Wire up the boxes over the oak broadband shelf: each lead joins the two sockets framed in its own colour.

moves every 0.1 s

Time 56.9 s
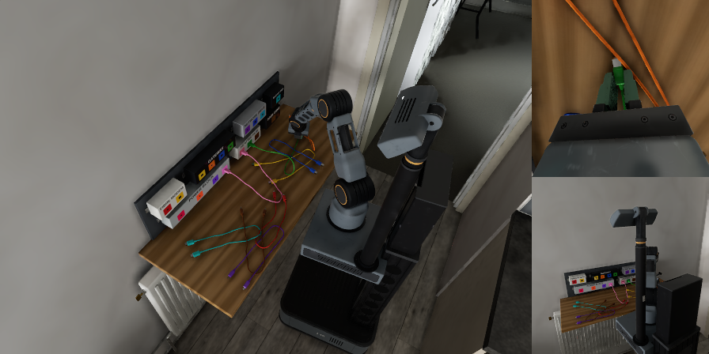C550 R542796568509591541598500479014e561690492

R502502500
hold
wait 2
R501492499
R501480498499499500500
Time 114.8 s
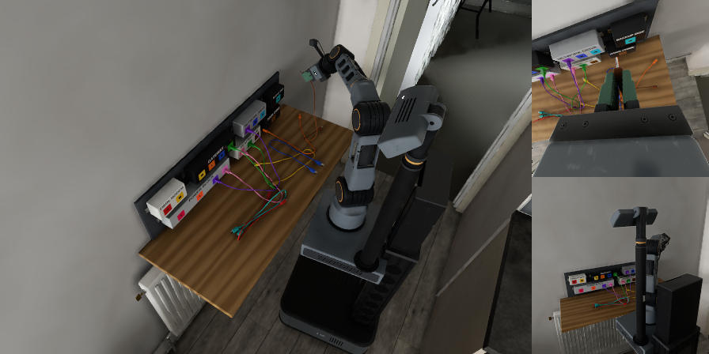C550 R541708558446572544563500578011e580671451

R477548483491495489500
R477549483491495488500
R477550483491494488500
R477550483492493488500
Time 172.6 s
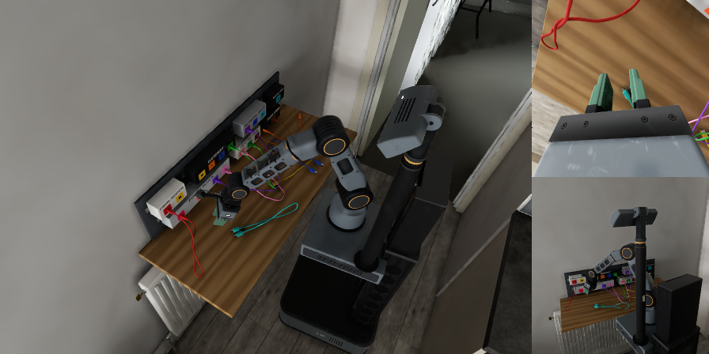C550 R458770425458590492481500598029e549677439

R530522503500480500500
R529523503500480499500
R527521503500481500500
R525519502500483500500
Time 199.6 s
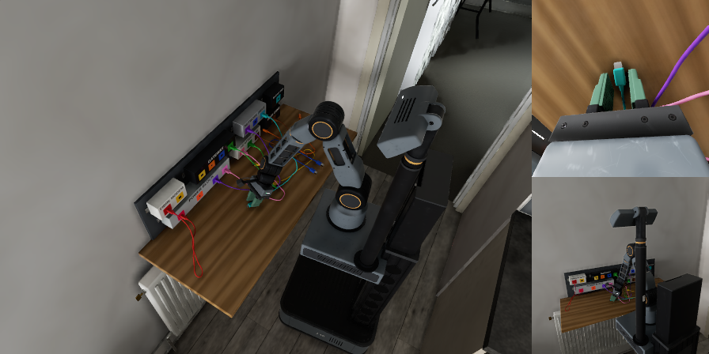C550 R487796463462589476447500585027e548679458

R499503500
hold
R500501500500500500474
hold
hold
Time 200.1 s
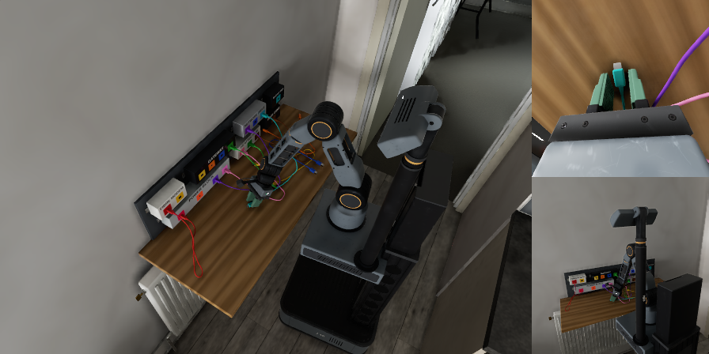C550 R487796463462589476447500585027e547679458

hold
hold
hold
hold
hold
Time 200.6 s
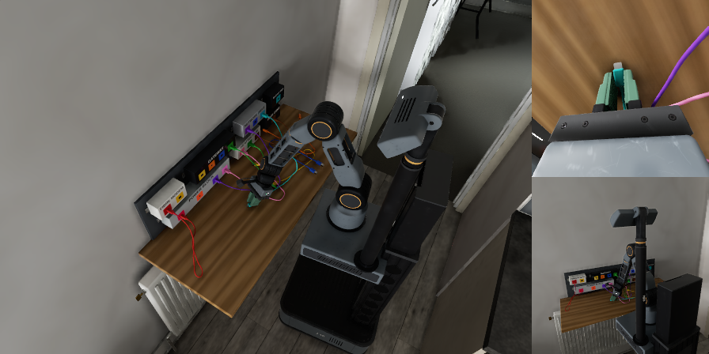C550 R487796464462589476447500585015e547679458

R501490500
R501478500
R503464502500503500500
R505456504500507500500
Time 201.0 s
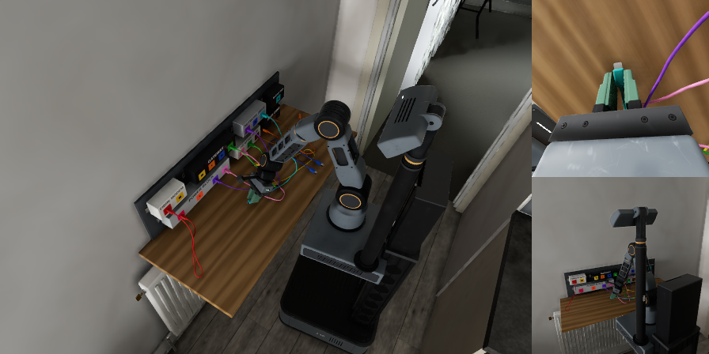C550 R487788464461589476448500585015e554676455

R508450507500509500500
R510447510500510499500
R511446512500510499500
R512447512500510499500
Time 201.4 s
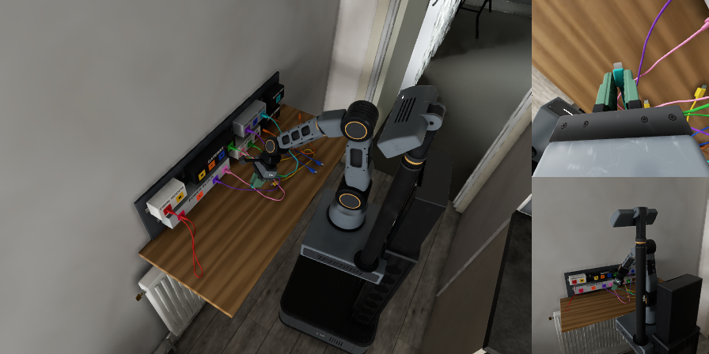C550 R491766468459589482460500592015e573671448

R513448513500511499500
R514448515500511499500
R515451520500510499500
R516454526500510500500
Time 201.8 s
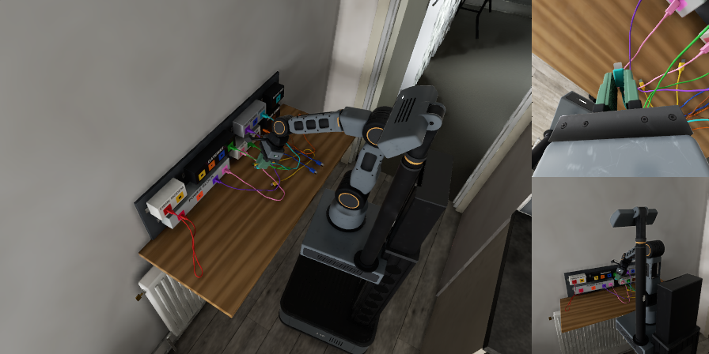C550 R497745474457590488474500597015e587671440

R516461534500511502500
R517467540499511505500
R518475546499510505500
R518483550500510504500
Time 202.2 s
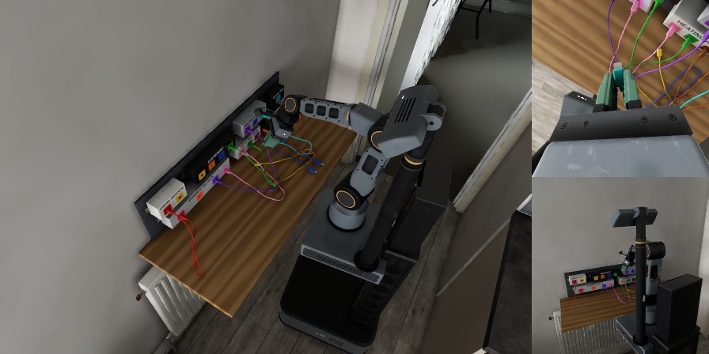C550 R504731490451587494489500599015e590671436

R518492553500511502500
R517497554500511501500
R517499555500511500500
R518500555500511500500
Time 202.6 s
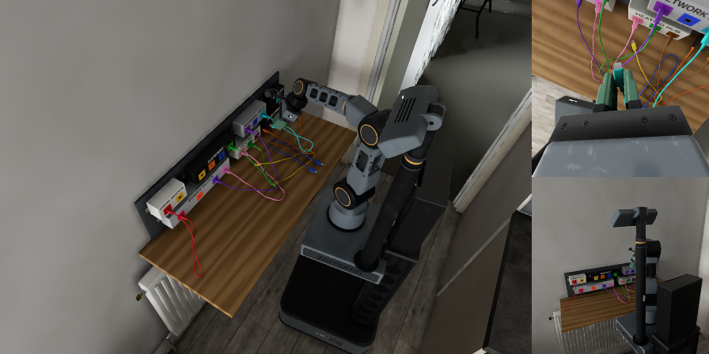C550 R511728511450586502504501600015e583671441

R518501555501511500500
R518502555501511500500
R518502555500511499500
R518501555500512499500
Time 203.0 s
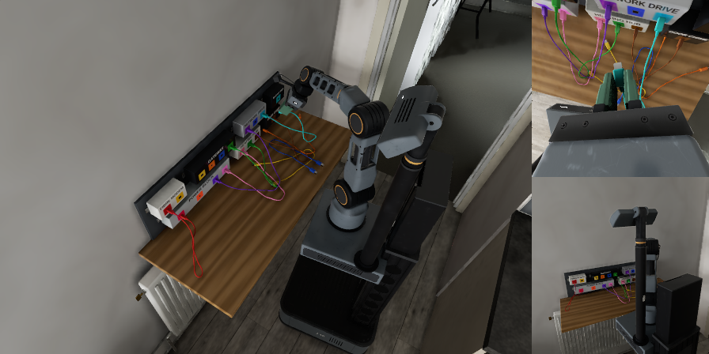C550 R519728534451587510520501598015e577671452

R517501555500511499500
R518501555501511500500
R518503556500511499500
R517506556500511499500
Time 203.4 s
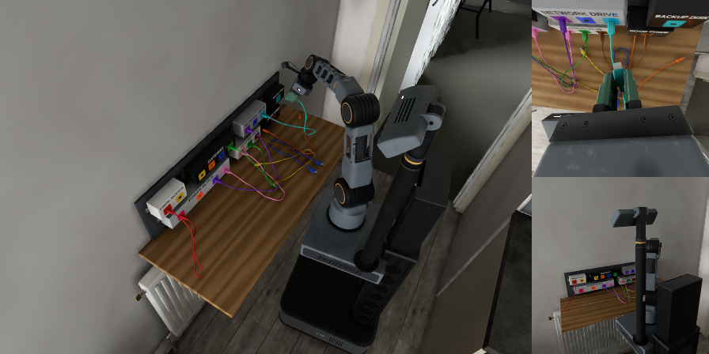C550 R527729556454587517535500594015e574674466

R514511555499510497500
R511518552499509496500
R503531541498509495500
R494543529498508496500
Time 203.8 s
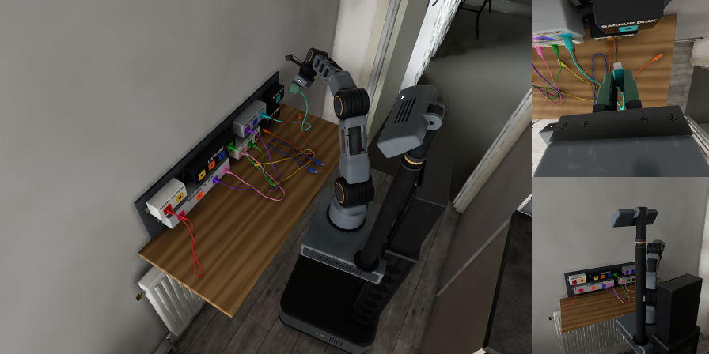C550 R532736576462590520548500588015e571682483

R489546522499506498500
R489543519500504499500
R492533516
R493522512
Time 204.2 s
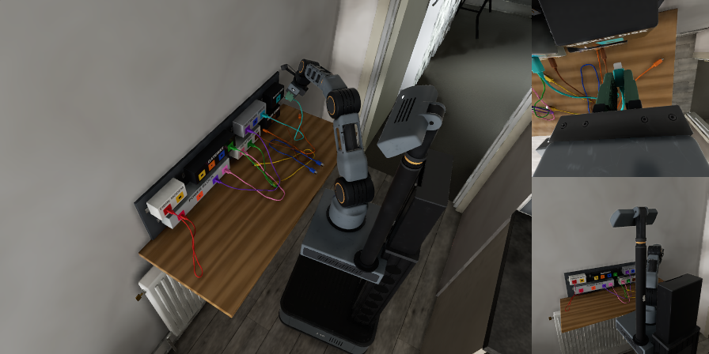C550 R528753584465591522553500585015e567689493

R496511506
hold
hold
hold
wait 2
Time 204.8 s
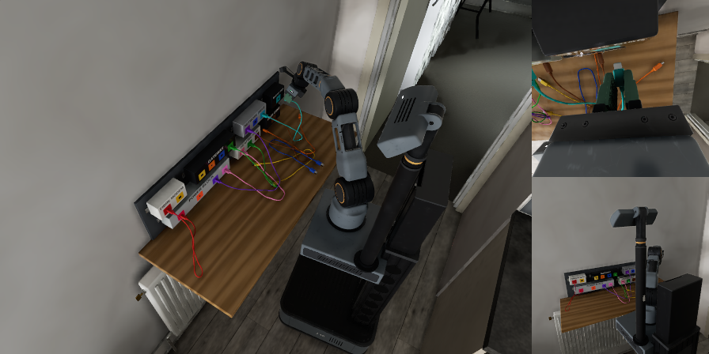C550 R527755586465591522553500585015e567690495

hold
R497501499
R494502498
R492502497500501501500
R491502498
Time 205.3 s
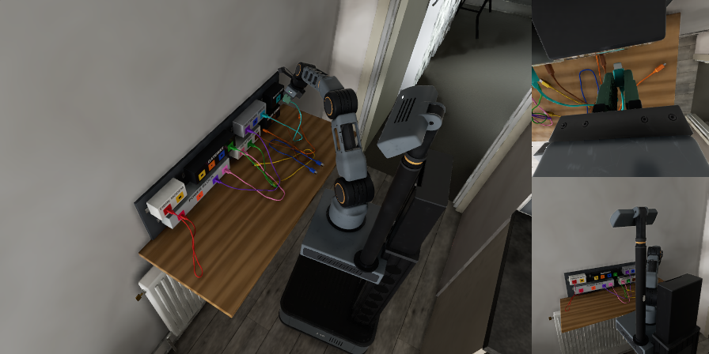C550 R525756585465591522554500584015e566690494

R492501499
R494501501501500500500
R495500502
R496500502
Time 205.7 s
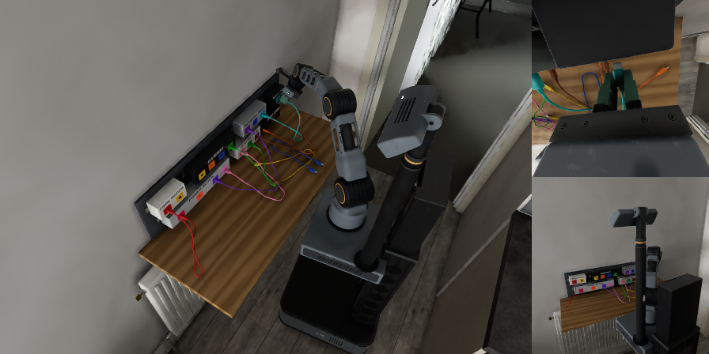C550 R523756585464591523554500584015e565691495

R496500502
R496500502
R495500503500500501500
R494501503
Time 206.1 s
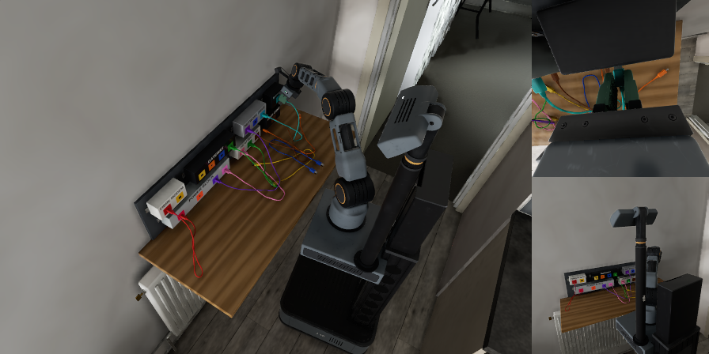C550 R521756586464590523554500584015e564692495

R493501504501500501500
R491501505
R489501505501500502500
R488501506
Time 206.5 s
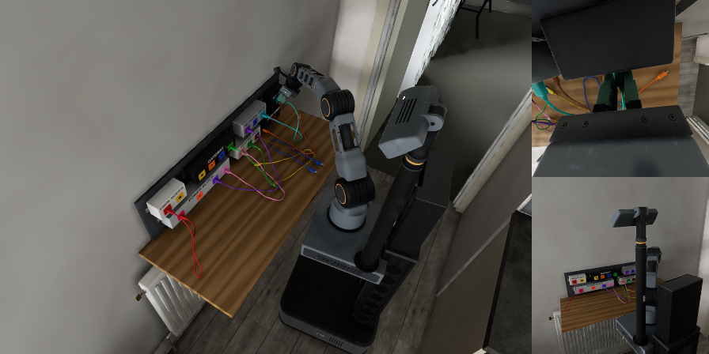C550 R520756587464590523554500584015e563693496

R490501504
hold
R490501504
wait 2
R493501502501499501500
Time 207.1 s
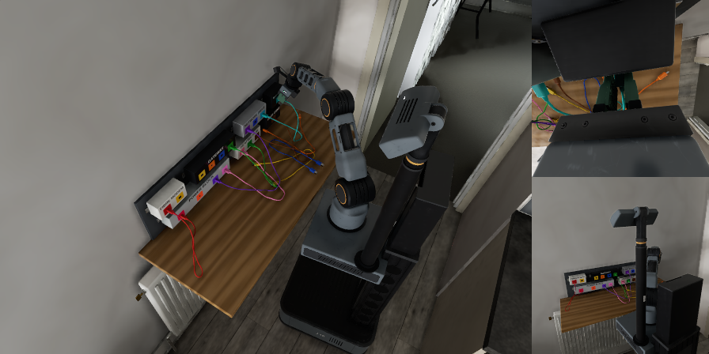C550 R520756587464590523554500584015e563693497

R496500501501499500500
R499500500500500500500
R502500499
hold
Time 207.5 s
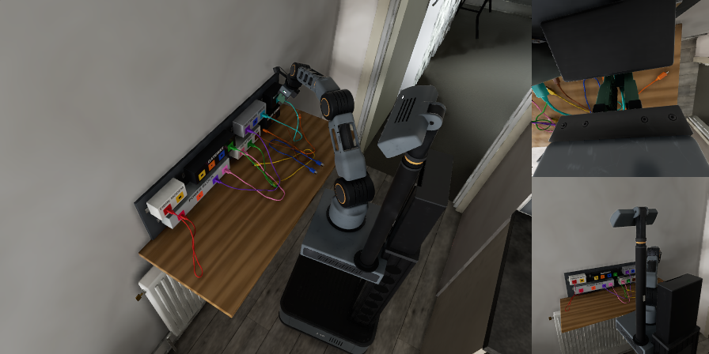C550 R520756587464590523554500584015e563693496

hold
R501500499
R502500499
R502500499499500499510
hold
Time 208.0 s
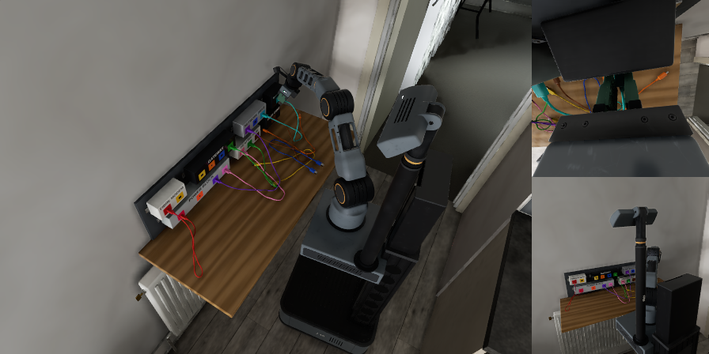C550 R520756587464590523554500584015e564693496

hold
hold
hold
hold
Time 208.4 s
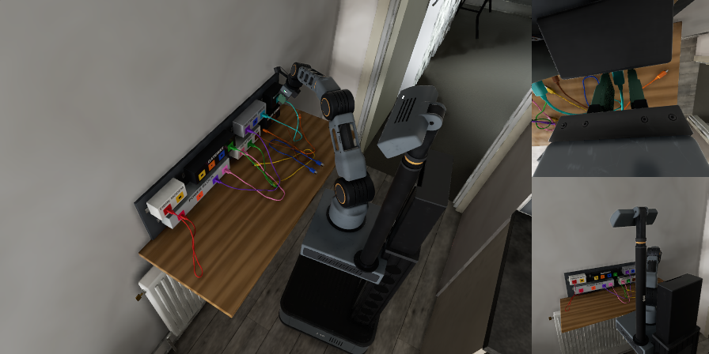C550 R521756587464591523554500584025e564693496

R499499499500499500505
R501491498
R506482496
R514472492
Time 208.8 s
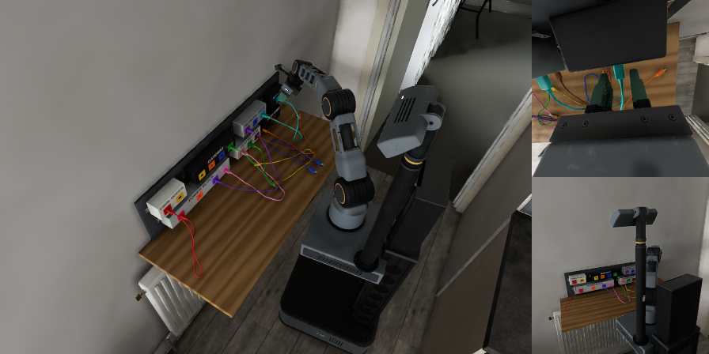C550 R522752586464591523554500584030e564691495

R521469489500501500500
R527479490499507499500
R531495493498513498500
R530508497498516497500
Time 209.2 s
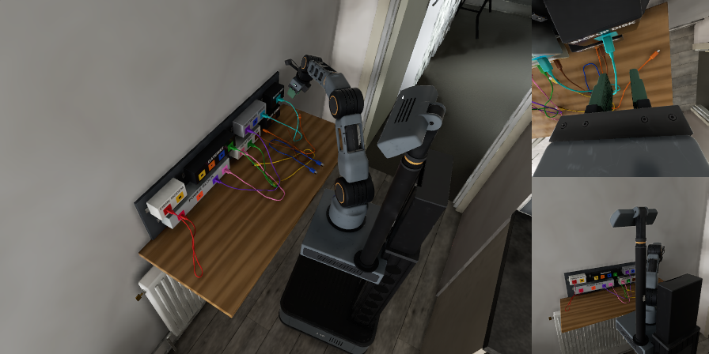C550 R533745582468591525563500577030e569685489

R527514500498518497500
R523518503497518497500
R520520506497518497500
R518522509497518497500
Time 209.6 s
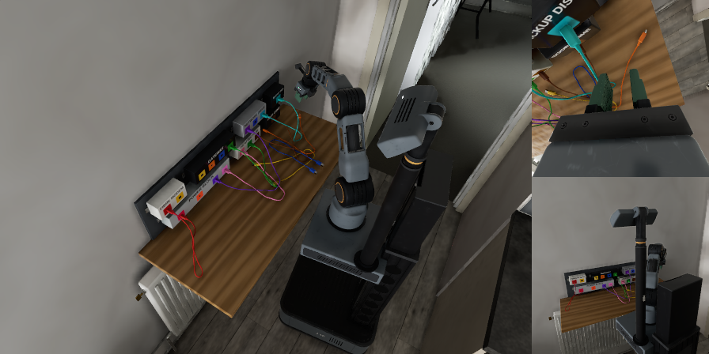C550 R543753584479594529581500559030e571685488

R516522511497518498500
R512522513497518498500
R509522515497518498500
R505522517496518498500
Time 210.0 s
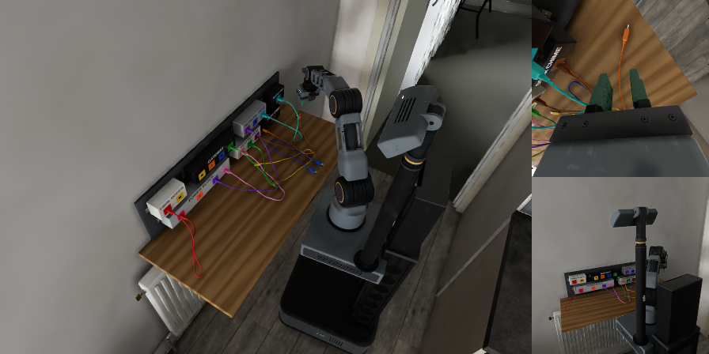C550 R548762589489595528593500536030e570689494

R502521518496518499500
R497519519497518499500
R493517519497518499500
R491515518497517500500
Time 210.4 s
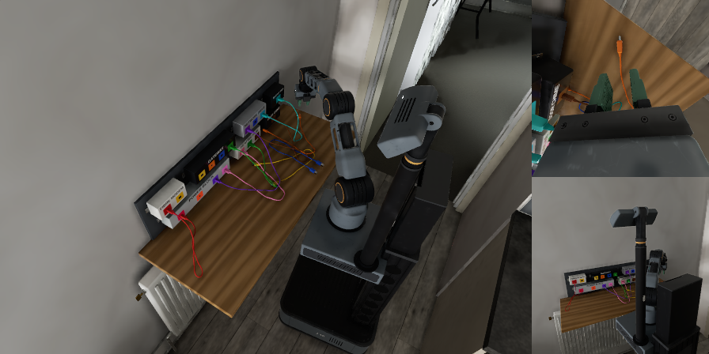C550 R546770597498597524599500511030e567699503

R493513517497515500500
R497511512498510500500
R500510508499507500500
R501507504
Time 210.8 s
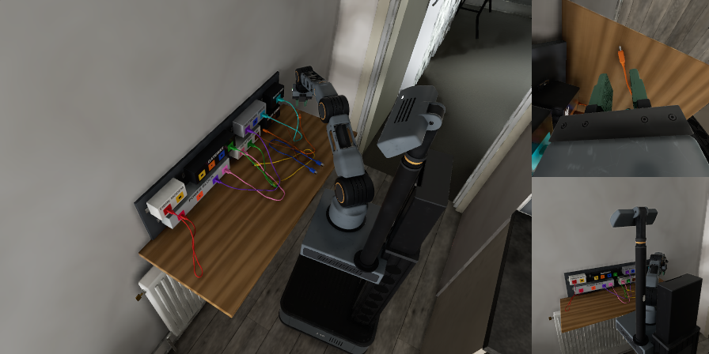C550 R545774602501598522600500496030e564708509

hold
hold
hold
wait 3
R500506500502500500494
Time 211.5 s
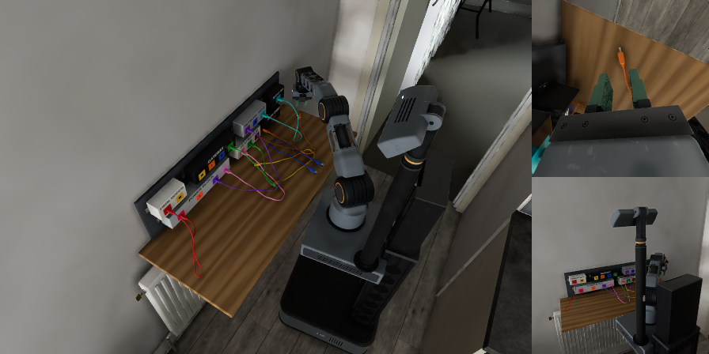C550 R545775602501598522600500496030e564709510

R500512500505499500500
R500518501508498500500
R500521501510498499500
R500525501510499499500
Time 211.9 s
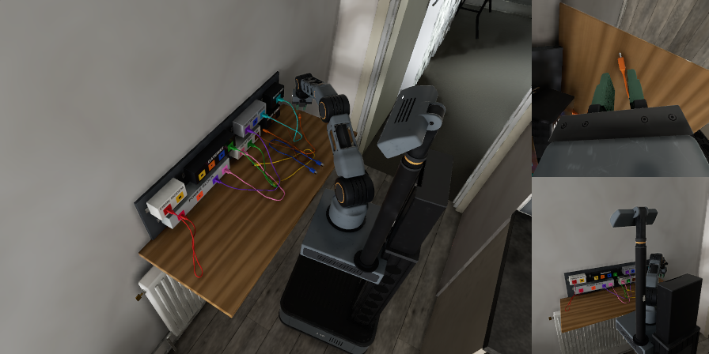C550 R545781602501595532600500498024e564706508

R500526501509499500500
R500524501507498500500
R500522500505499500500
R500518500
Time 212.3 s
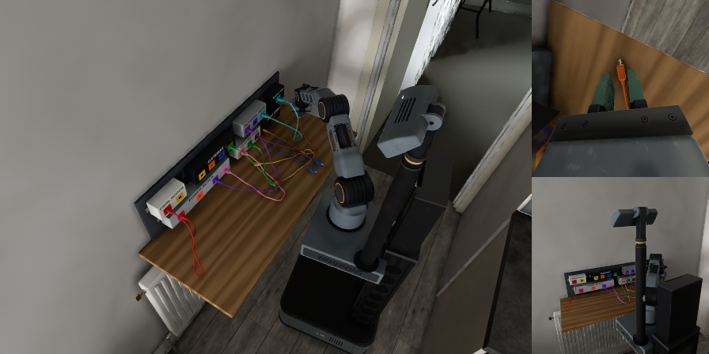C550 R545792602500591541600500500024e564707508

R500515500501500500500
R501510500
R500507500
R500503500
